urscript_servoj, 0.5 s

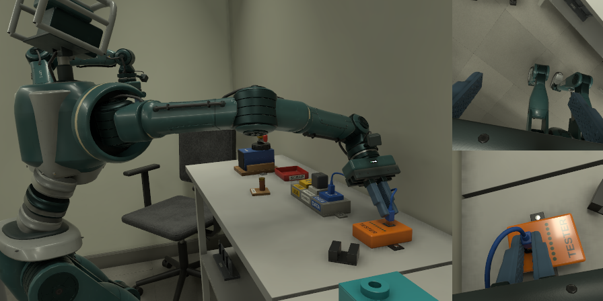R joints 100 63 -119 61 -113 92 -63, 431 -663 61, -30 -57 -76, -88 47 -1, 12. L joints -16 127 36 118 -51 86 -136, 346 273 243, 0 0 -100, 0 -100 0, 110. Torso joints 300. Base. Camera -327 -1000 364, 65 73 -20, 74 -67 -6
servoj([1.7418, 1.0990, -2.0721, 1.0566, -1.9689, 1.6135, -1.0971]) # right
rq_move(228) # right
servoj([-0.2726, 2.2197, 0.6281, 2.0612, -0.8960, 1.5017, -2.3798]) # left
rq_move(0) # left
set_torso([0.300])
set_base([0.000, 0.000, 0.0000])

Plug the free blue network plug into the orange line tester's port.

servoj([1.7250, 1.0927, -2.0741, 1.0463, -1.9649, 1.6021, -1.0923]) # right
rq_move(254) # right
servoj([-0.2740, 2.2224, 0.6292, 2.0603, -0.8949, 1.5009, -2.3792]) # left
